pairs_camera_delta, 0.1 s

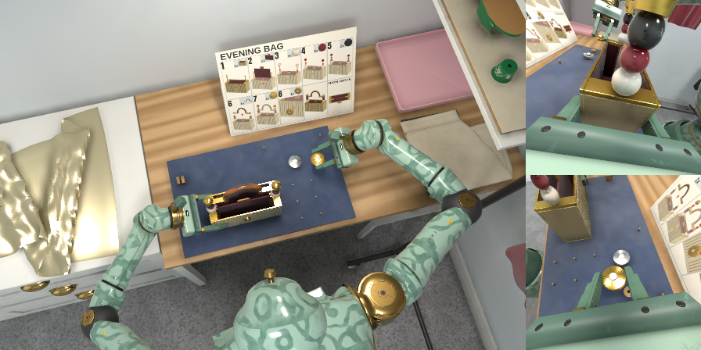R 169 -50 1375, -66 30 69, -23 -95 19, 40. L -124 107 1346, 92 -11 38, 23 92 -30, 80. Base. Camera 1386, 0 -31 -95

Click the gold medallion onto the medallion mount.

R: position x=-12 y=+15 z=-23 rotation rx=+4.9 ry=+3.2 rz=-7.9 grip=-39 | L: position x=+0 y=+0 z=+0 rotation rx=+0.0 ry=-0.1 rz=+0.2 grip=-9 | base forward=+0 left=+0 turn_left=+0.0
